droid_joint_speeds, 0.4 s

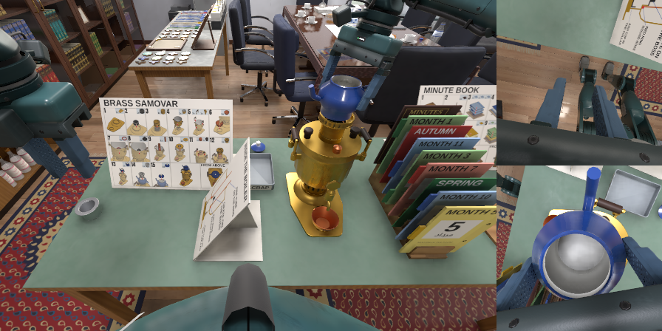R joints 108 28 -104 53 -60 97 83, 575 -208 373, -13 22 -97, 85 53 1, 98. L joints 113 66 -88 125 -70 103 -119, 342 257 376, 1 0 -100, 0 -100 0, 32. Torso joints 479. Base. Head 0 45. Camera 111 0 610, 71 0 -70, 0 -100 0

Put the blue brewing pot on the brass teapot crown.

[-0.08, -0.09, -0.03, -0.30, -0.02, -0.03, 0.09, 0.20, 0.00, 0.00, 0.00, 0.00, 0.00, 0.00, 0.00, 0.71, 0.000, 0.000, 0.000, 0.000, 0.00, 0.00]
